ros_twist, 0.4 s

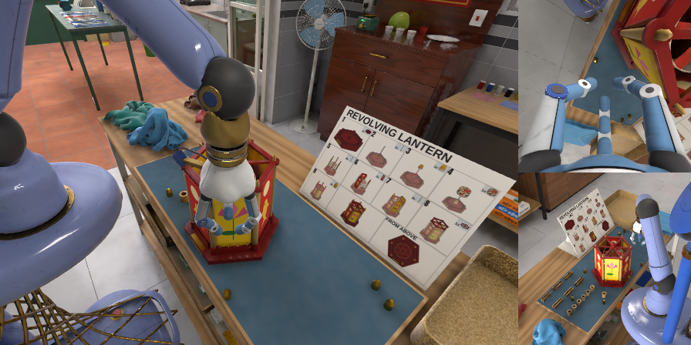R 354 -303 1015, -1 2 -100, 100 -2 -1, 27, tips 0 -22 147, 19 11 146, -19 11 146. Base. Camera 187 -594 1396, 49 61 -62, 80 -60 4

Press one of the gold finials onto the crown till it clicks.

twist: {linear: {x: -0.036, y: -0.035, z: -0.212}, angular: {x: 0.00, y: -0.01, z: 0.02}}
gripper: {position: 0.027}
thumb: {thumb_x: 0.000, thumb_y: 0.000, thumb_z: 0.000}
index: {index_x: 0.000, index_y: 0.000, index_z: 0.000}
middle: {middle_x: 0.000, middle_y: 0.000, middle_z: 0.000}
cmd_vel: {linear: {x: 0.000, y: 0.000}, angular: {z: 0.000}}
